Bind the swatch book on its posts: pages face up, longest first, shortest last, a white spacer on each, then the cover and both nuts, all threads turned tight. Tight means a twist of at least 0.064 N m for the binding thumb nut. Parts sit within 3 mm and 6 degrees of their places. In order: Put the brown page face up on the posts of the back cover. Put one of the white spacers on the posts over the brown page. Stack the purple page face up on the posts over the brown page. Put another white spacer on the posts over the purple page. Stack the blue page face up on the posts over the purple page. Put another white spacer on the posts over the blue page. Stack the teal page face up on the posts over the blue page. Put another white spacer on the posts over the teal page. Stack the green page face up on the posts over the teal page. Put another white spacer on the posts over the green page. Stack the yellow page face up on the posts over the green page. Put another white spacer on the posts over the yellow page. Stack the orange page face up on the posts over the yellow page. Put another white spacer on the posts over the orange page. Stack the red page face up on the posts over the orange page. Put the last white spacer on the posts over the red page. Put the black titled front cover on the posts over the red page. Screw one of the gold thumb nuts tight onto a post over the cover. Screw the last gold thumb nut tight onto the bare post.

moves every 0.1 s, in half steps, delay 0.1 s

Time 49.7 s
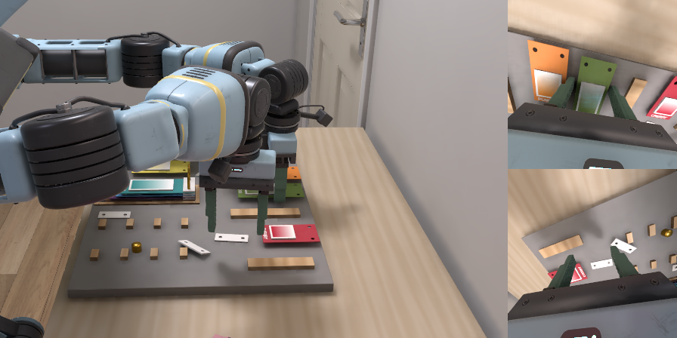C526 R498633470500600500400500506065e456572406 L516646526500600500507500400056e450594566

hold
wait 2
L496472501500500500490
L487446500
L460440498e491464545
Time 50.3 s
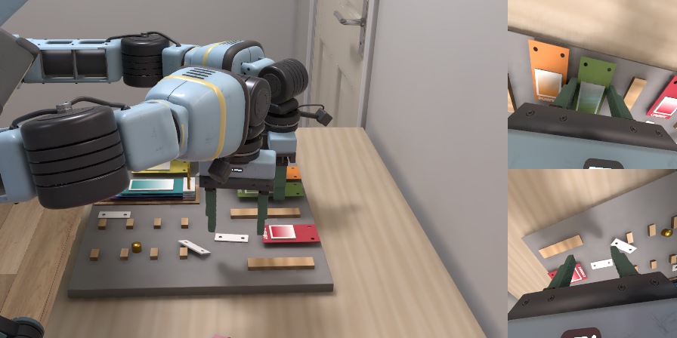C526 R498633470500600500400500506065e456572406 L515642526500600500507500400055e450592568

L431452495
L411458496500500500500
L398466493
L393472492
